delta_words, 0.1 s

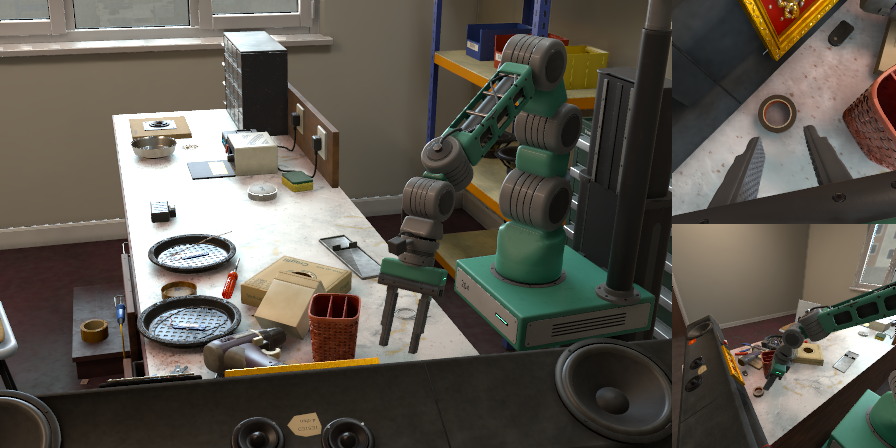R 121 760 1334, -19 92 -33, -92 -5 39, 44. Camera 830, 0 37 93, 100 -1 0

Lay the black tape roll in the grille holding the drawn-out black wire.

R left 7 down 2 near 20 ccw 4 open 22
